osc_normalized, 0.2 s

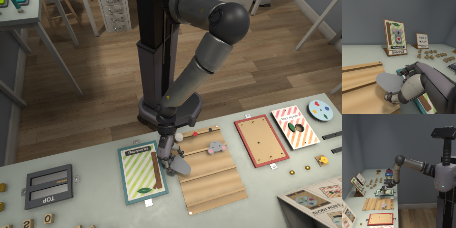R 316 -552 859, 61 -4 -79, -5 -100 1, 33, tips 13 7 105, 13 69 105, 6 36 59, -8 34 52. Base. Camera 357 -728 1526, -21 44 -88, 86 51 5

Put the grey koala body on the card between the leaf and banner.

[-0.164, -0.088, -0.005, 0.003, -0.004, -0.226, 0.27, 0.000, 0.000, 0.000, 0.000, 0.000, 0.000, 0.000, 0.000, 0.000, 0.000, 0.000, 0.000, 0.000, 0.000, 0.000]
